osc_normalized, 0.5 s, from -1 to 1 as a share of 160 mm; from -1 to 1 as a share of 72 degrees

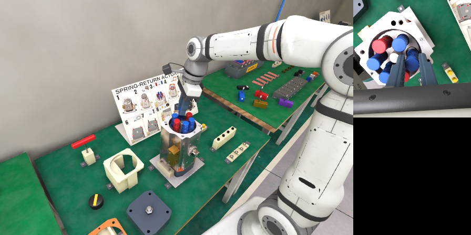R 491 50 1024, 5 16 -99, 94 -34 -1, 21. Base. Camera 59 390 1451, 61 -46 -65, -54 -84 8

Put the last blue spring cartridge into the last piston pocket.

[-0.004, 0.004, -0.062, 0.000, 0.000, 0.000, 0.80, 0.000, 0.000, 0.000]
